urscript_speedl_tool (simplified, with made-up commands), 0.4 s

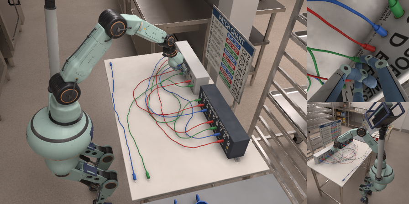R 174 978 1306, 42 90 10, 88 -43 22, 21, tips 0 29 102, 9 8 148, -11 8 149. Base. Camera 1037, 0 68 73, 100 0 0

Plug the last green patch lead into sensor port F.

speedl(in_tool([0.000, 0.005, -0.003, 0.00, 0.00, 0.00]), a=5)
rq_move(249)
set_thumb([0.000, 0.000, 0.000])
set_index([0.001, 0.003, 0.001])
set_middle([-0.002, 0.007, 0.004])
set_base([0.000, 0.000, 0.000])
